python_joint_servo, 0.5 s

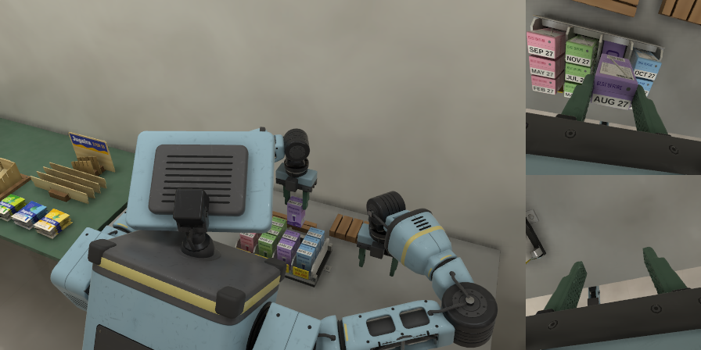R joints 143 64 -104 114 -78 92 49, 454 -322 153, 0 0 -100, 1 -100 0, 72. L joints 133 -2 -87 60 100 -99 -117, 557 -43 202, 0 0 -100, 1 -100 0, 46. Torso joints 369. Base. Camera -403 -454 1104, 70 38 -61, 44 -90 -5
right.servo_j([2.496, 1.109, -1.812, 1.997, -1.361, 1.614, 0.860])
right.gripper.move(0.072)
left.servo_j([2.319, -0.031, -1.512, 1.048, 1.743, -1.732, -2.035])
left.gripper.move(0.046)
torso.move(0.369)
base.move(0.000, 0.000, 0.000)

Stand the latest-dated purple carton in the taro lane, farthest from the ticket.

right.servo_j([2.497, 1.109, -1.811, 1.997, -1.360, 1.614, 0.861])
left.servo_j([2.231, -0.007, -1.549, 1.117, 1.684, -1.653, -2.003])
left.gripper.move(0.044)
